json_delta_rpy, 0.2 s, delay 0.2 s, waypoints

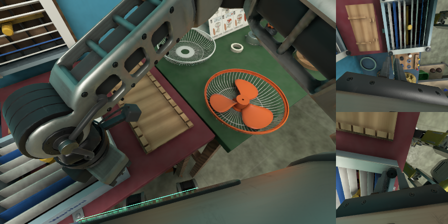R 212 85 93, 1 0 -100, -73 -68 0, 26. L 340 349 277, 0 0 -100, -100 0 0, 13. Base. Head -13 57. Camera 107 -16 438, 52 -12 -84, -23 -97 0

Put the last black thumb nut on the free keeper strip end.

{"right": {"rotation": {"roll": 0.2, "pitch": 0.4, "yaw": -0.1}, "grip": 0.34}, "left": {"position": {"x": 0.2, "y": -0.1, "z": -0.1}, "rotation": {"roll": -0.2, "pitch": 0.7, "yaw": -0.1}}}
